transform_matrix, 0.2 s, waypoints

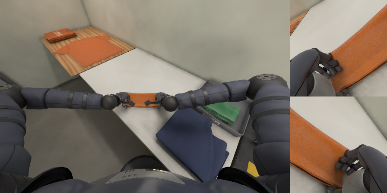R 494 -85 17, 10 6 -99, 99 4 10, 39, tips 15 23 124, 21 76 125, 4 77 125, -13 76 122, -27 77 109. L 497 124 17, 9 -6 -99, -98 14 -10, 39, tips 16 -23 124, 21 -77 125, 4 -77 125, -13 -75 122, -28 -77 109. Base. Head 0 52. Camera 124 0 564, 62 0 -78, 0 -100 0
right matrix: -0.044 0.994 0.095 0.494 0.998 0.039 0.056 -0.085 0.052 0.098 -0.994 0.017; gripper: 0.039; thumb: 0.015 0.023 0.124; index: 0.021 0.076 0.125; middle: 0.004 0.077 0.125; ring: -0.013 0.076 0.122; little: -0.027 0.077 0.109
left matrix: -0.148 -0.985 0.090 0.497 -0.988 0.142 -0.064 0.124 0.050 -0.099 -0.994 0.017; gripper: 0.039; thumb: 0.016 -0.023 0.124; index: 0.021 -0.077 0.125; middle: 0.004 -0.077 0.125; ring: -0.013 -0.075 0.122; little: -0.028 -0.077 0.109
base: 0.000 0.000 0.000
head: 0.000 0.901

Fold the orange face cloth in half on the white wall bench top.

right matrix: -0.047 0.992 0.117 0.499 0.998 0.040 0.058 -0.086 0.053 0.119 -0.992 0.014; gripper: 0.000; thumb: 0.018 0.053 0.114; index: 0.021 0.054 0.121; middle: 0.004 0.064 0.122; ring: -0.013 0.066 0.122; little: -0.027 0.068 0.109
left matrix: -0.148 -0.984 0.097 0.502 -0.988 0.142 -0.064 0.123 0.049 -0.105 -0.993 0.014; gripper: 0.000; thumb: 0.018 -0.053 0.115; index: 0.021 -0.055 0.121; middle: 0.004 -0.063 0.122; ring: -0.012 -0.067 0.122; little: -0.028 -0.069 0.109
base: 0.000 0.000 0.001
head: -0.014 0.900
